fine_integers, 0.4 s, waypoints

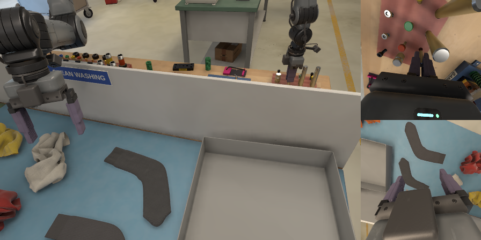R 598 -222 385, 24 0 -97, 0 -100 0, 94. L 138 606 79, 0 1 -100, 97 -24 0, 11. Base. Camera 1017 15 727, -75 6 -66, 16 98 -9
59812,-22155,38465,-31177,-16,-3848,9400,13846,60594,7905,-24705,-19341,-80,1084,0,0,0

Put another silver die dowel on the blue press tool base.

59809,-22128,38457,-31177,-15,-3847,9400,10555,54958,10554,-24724,-19331,-54,0,5,7,-4
